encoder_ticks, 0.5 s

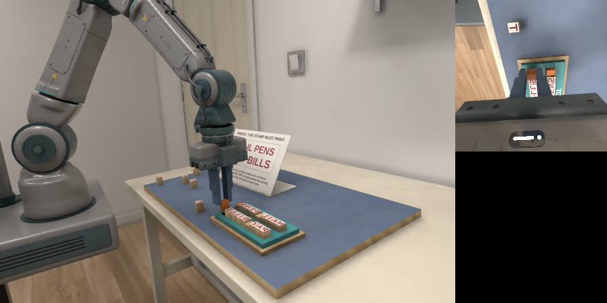R joints 13 24 -36 120 21 43 24, 368 -284 70, 0 1 -100, 100 7 0, 16. Torso joints 421. Base. Camera 109 -812 299, 46 86 -22, 87 -48 -7
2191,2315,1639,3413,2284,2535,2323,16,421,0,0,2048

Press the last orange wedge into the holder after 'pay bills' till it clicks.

2178,2344,1627,3384,2256,2564,2352,0,421,0,0,2048
